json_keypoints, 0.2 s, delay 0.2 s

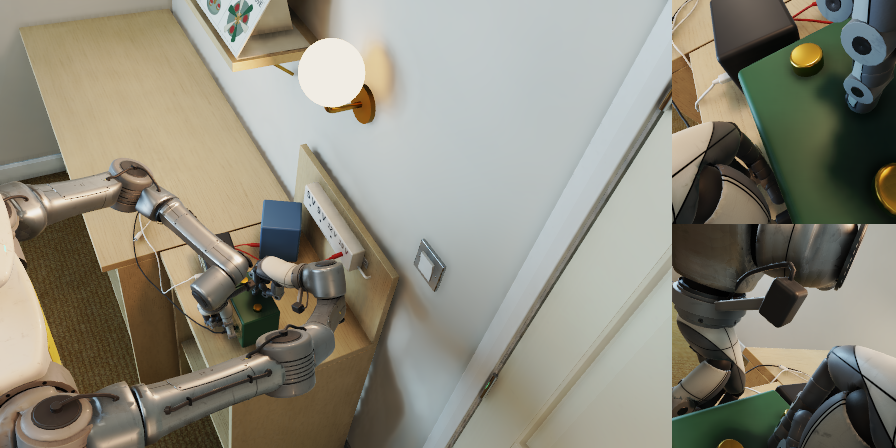R 603 105 881, -23 27 -94, -38 86 34, 0, tips 22 48 87, 19 51 134, 6 47 80, -11 43 71. L 516 88 789, 14 -41 -90, -4 -91 40, 12, tips 16 -30 122, 18 -71 123, 7 -46 79, -11 -44 70. Base. Camera 124 -706 2153, 45 52 -73, 83 -54 13
{"right": {"points": [629.7, 73.4, 993.8, 606.4, 96.8, 878.0, 598.7, 114.0, 884.8], "thumb": [22.5, 47.7, 86.9], "index": [18.6, 51.3, 134.4], "middle": [6.4, 47.2, 80.0], "ring": [-11.0, 43.2, 71.4]}, "left": {"points": [499.6, 136.5, 897.1, 515.6, 73.2, 795.2, 516.8, 102.5, 782.2], "thumb": [16.4, -30.4, 122.2], "index": [17.8, -71.0, 123.1], "middle": [6.7, -46.5, 79.3], "ring": [-10.9, -43.8, 70.4]}, "base": [0.0, 0.0, 0.000]}

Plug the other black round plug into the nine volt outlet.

{"right": {"points": [628.1, 76.1, 984.0, 605.0, 98.6, 868.0, 597.3, 115.9, 874.6], "thumb": [22.1, 48.5, 87.1], "index": [16.5, 59.6, 136.6], "ring": [-11.0, 43.2, 71.3]}, "left": {"points": [503.6, 136.7, 896.2, 519.6, 73.3, 794.3, 520.8, 102.7, 781.2], "thumb": [16.7, -30.6, 122.2], "index": [18.0, -71.5, 123.0], "middle": [6.6, -46.8, 79.7], "ring": [-10.9, -43.7, 71.2]}}
